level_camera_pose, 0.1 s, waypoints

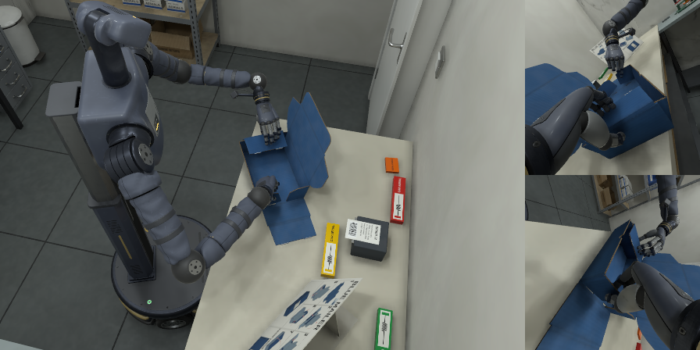R 51 1374 898, 48 87 13, -27 0 96, 0, tips 16 41 124, 17 52 125, 7 43 65, -10 41 57, -22 41 52. L 26 1356 1158, 11 91 -39, -25 40 88, 51, tips 15 -14 124, 21 -79 125, 4 -81 125, -12 -77 121, -28 -76 109. Base. Camera 1437, 1 81 59, 100 -1 0
R513843474548587513473500596000t500500500i500500500m500500500r500500500l500500500 L506839540511591461475540588051t500500500i500500500m500500500r500500500l500500500 B500500500

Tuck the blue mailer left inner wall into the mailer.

R514845475548587513473501596000t505536478i508463475m500501498r500502499 L507840538509594467475534591049t500498501m500501500r500499501
